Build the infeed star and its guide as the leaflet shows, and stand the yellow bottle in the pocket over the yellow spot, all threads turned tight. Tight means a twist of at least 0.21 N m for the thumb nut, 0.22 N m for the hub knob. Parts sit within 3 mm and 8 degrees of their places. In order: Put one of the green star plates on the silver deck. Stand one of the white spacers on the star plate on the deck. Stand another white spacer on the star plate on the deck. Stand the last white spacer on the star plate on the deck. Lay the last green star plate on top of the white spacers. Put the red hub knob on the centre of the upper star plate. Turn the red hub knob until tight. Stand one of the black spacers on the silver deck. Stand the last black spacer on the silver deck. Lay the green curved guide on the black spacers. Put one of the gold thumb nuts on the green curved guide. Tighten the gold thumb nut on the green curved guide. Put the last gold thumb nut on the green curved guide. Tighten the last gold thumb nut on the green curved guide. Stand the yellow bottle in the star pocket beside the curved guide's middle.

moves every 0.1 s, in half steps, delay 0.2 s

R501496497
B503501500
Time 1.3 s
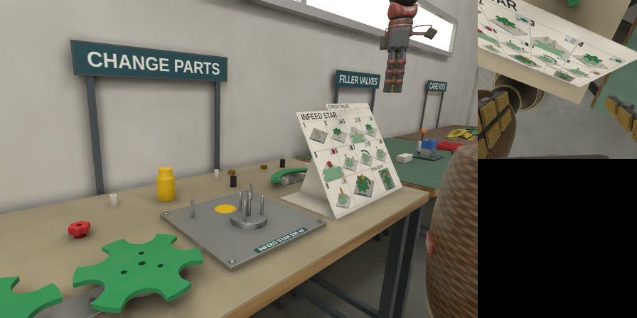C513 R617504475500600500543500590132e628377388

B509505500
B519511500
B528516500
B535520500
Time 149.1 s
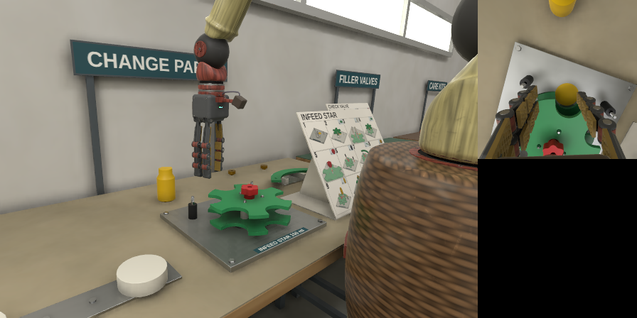C513 R485552429499600500553500585062e539400390

R582508602502580499500
R581506601502582499500
R579508602501582497500
R580508603501580497500
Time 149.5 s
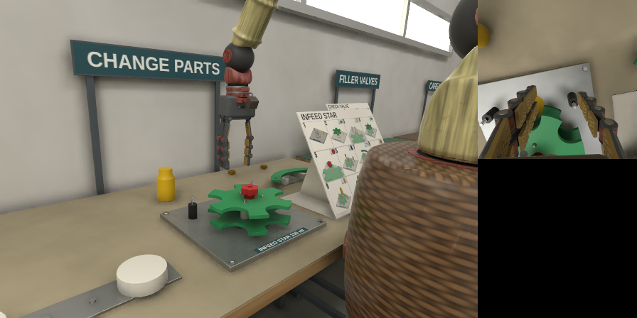C513 R501553451499600500590501544062e546402402

R580508603502578499500
R580508603502578499500
R579508602502574499500
R578510600501570497500
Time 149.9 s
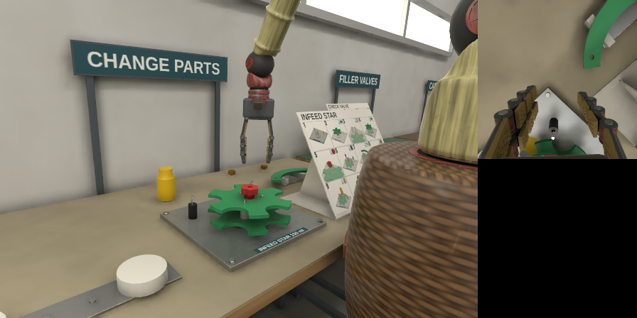C513 R517555472499600499599501489062e554406414

R574516593501562497500
R564522581502552499500
R545528557503538498500
R527530533503524498500
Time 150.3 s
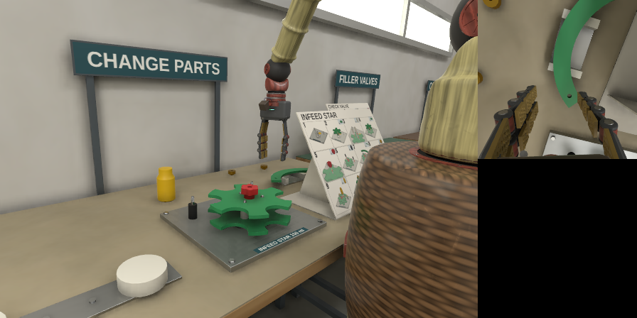C513 R531557490499600499585500447062e561412425

R512522512502512499500
hold
hold
hold
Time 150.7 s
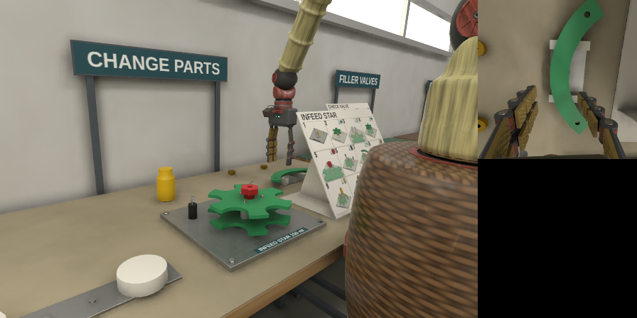C513 R539564501500600499570500428062e564419432

hold
hold
R501496497
hold
hold
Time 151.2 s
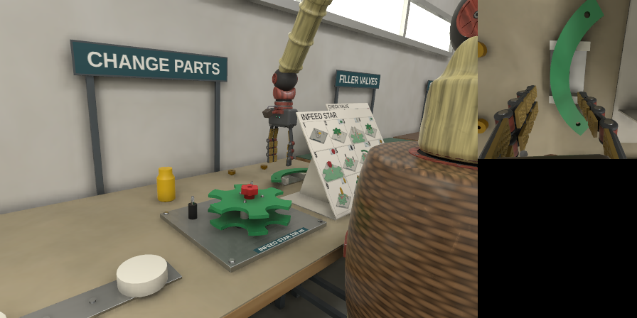C513 R539564501500600500569500428062e564419432

R511502503500502500500
R523512511500506500500
R532524518500508500500
R532532518502510499500
R520536509
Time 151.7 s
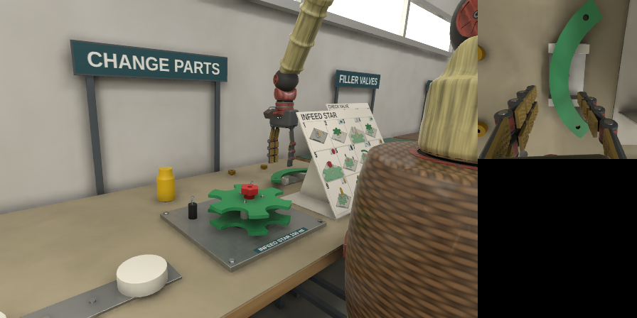C513 R541565502500600500568500427062e565420433

R508532502502504499478
R501524497
R501514497
R501506497
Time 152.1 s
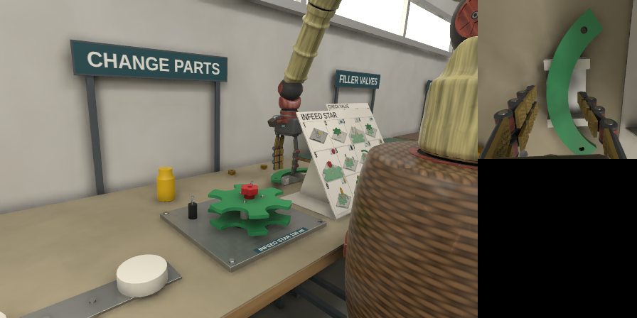C513 R546573505500600500564500424062e566425437

hold
hold
R501496497501500502482
hold
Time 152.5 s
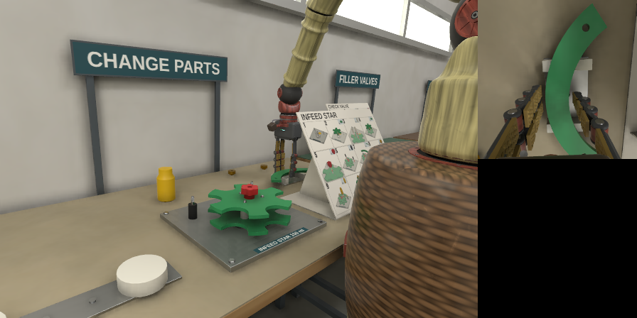C513 R545575505500600500564500423042e565427438

hold
hold
hold
hold
